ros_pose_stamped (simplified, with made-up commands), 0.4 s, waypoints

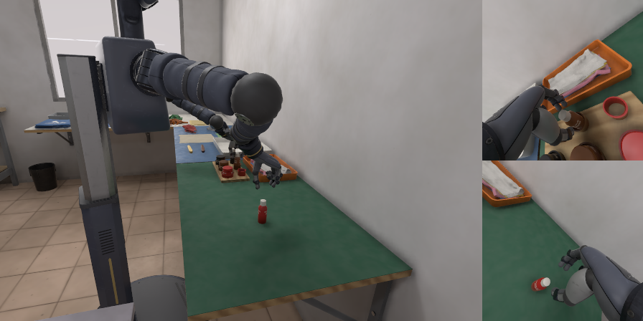R 390 -288 156, 0 0 -100, 99 -11 0, 44, tips 15 18 124, 23 76 125, 6 77 126, -10 40 66, -21 39 60. L 572 203 95, 8 4 -100, -99 12 -8, 44, tips 15 -17 124, 24 -77 126, 6 -76 126, -10 -40 66, -21 -39 59. Base. Camera -120 -930 522, 51 80 -33, 85 -53 3
right_pose: {position: {x: 0.3901, y: -0.2879, z: 0.1556}, orientation: {x: 0.746, y: 0.666, z: -0.002, w: 0.001}}
right_gripper: {position: 0.0438}
right_thumb: {thumb_x: 0.0147, thumb_y: 0.0176, thumb_z: 0.1244}
right_index: {index_x: 0.0233, index_y: 0.0764, index_z: 0.1252}
right_middle: {middle_x: 0.0064, middle_y: 0.0765, middle_z: 0.1255}
right_ring: {ring_x: -0.0098, ring_y: 0.0403, ring_z: 0.0658}
right_little: {little_x: -0.0214, little_y: 0.0391, little_z: 0.0600}
left_pose: {position: {x: 0.5718, y: 0.2026, z: 0.0953}, orientation: {x: -0.665, y: 0.746, z: -0.014, w: 0.043}}
left_gripper: {position: 0.0438}
left_thumb: {thumb_x: 0.0150, thumb_y: -0.0174, thumb_z: 0.1245}
left_index: {index_x: 0.0242, index_y: -0.0766, index_z: 0.1258}
left_middle: {middle_x: 0.0059, middle_y: -0.0758, middle_z: 0.1255}
left_ring: {ring_x: -0.0097, ring_y: -0.0402, ring_z: 0.0658}
left_little: {little_x: -0.0210, little_y: -0.0392, little_z: 0.0594}
base: {forward: 0.0000, left: 0.0000, turn_left: 0.000}

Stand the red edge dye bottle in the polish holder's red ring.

right_pose: {position: {x: 0.3901, y: -0.2878, z: 0.1556}, orientation: {x: 0.746, y: 0.666, z: -0.002, w: 0.001}}
right_gripper: {position: 0.0441}
right_thumb: {thumb_x: 0.0145, thumb_y: 0.0167, thumb_z: 0.1246}
right_index: {index_x: 0.0233, index_y: 0.0766, index_z: 0.1253}
right_middle: {middle_x: 0.0064, middle_y: 0.0770, middle_z: 0.1250}
right_ring: {ring_x: -0.0102, ring_y: 0.0403, ring_z: 0.0657}
right_little: {little_x: -0.0212, little_y: 0.0392, little_z: 0.0602}
left_pose: {position: {x: 0.5714, y: 0.2035, z: 0.1259}, orientation: {x: -0.665, y: 0.746, z: -0.014, w: 0.043}}
left_gripper: {position: 0.0439}
left_thumb: {thumb_x: 0.0150, thumb_y: -0.0175, thumb_z: 0.1245}
left_index: {index_x: 0.0242, index_y: -0.0768, index_z: 0.1258}
left_middle: {middle_x: 0.0059, middle_y: -0.0760, middle_z: 0.1256}
left_ring: {ring_x: -0.0097, ring_y: -0.0401, ring_z: 0.0659}
left_little: {little_x: -0.0215, little_y: -0.0393, little_z: 0.0590}
